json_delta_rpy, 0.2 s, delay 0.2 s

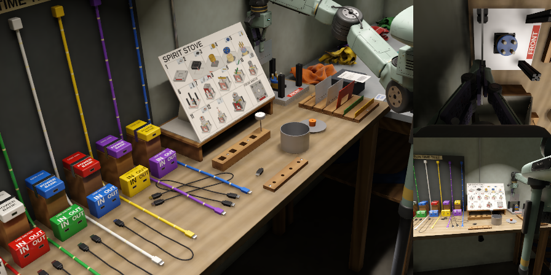R 868 25 1052, 0 0 -100, -99 -17 0, 1. Base. Camera -484 1326 1703, 70 -52 -49, -63 -78 -8

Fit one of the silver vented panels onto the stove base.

{"arm": {"position": {"x": 0.4, "y": -0.4, "z": 0.0}, "grip": 0.00}}
